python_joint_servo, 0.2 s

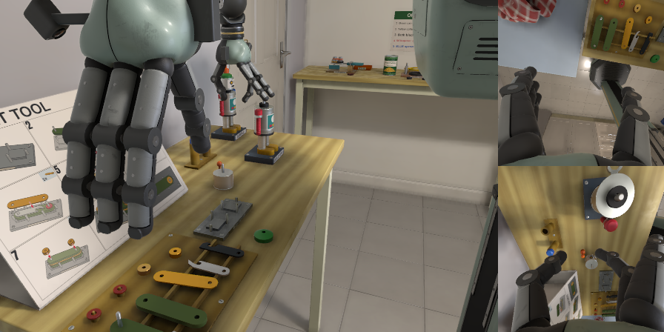R joints 116 41 -124 101 -70 16 -27, 540 -265 1048, 0 -1 -100, -100 9 0, 44, tips 0 -32 145, 23 97 134, 0 30 147, -23 97 134. L joints 5 124 -3 129 -69 27 -138, 356 432 1147, 0 0 -100, 0 -100 0, 126, tips 0 76 145, 23 -74 147, 0 -74 147, -23 -74 147. Torso joints 817. Base. Camera 202 685 1269, 28 -88 -39, -96 -30 -1
right.servo_j([2.031, 0.710, -2.173, 1.764, -1.226, 0.279, -0.479])
right.gripper.move(0.044)
right.move_thumb(0.000, -0.032, 0.145)
right.move_index(0.023, 0.097, 0.134)
right.move_middle(0.000, 0.030, 0.147)
right.move_ring(-0.023, 0.097, 0.134)
left.servo_j([0.079, 2.160, -0.047, 2.253, -1.204, 0.473, -2.408])
left.gripper.move(0.126)
left.move_thumb(0.000, 0.076, 0.145)
left.move_index(0.023, -0.074, 0.147)
left.move_middle(0.000, -0.074, 0.147)
left.move_ring(-0.023, -0.074, 0.147)
torso.move(0.817)
base.move(0.000, 0.000, 0.000)

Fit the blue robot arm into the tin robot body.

right.servo_j([1.950, 0.584, -2.166, 1.573, -1.196, 0.309, -0.525])
right.gripper.move(0.045)
right.move_index(0.023, 0.101, 0.131)
right.move_ring(-0.023, 0.101, 0.130)
left.servo_j([0.083, 2.160, -0.049, 2.255, -1.205, 0.473, -2.408])
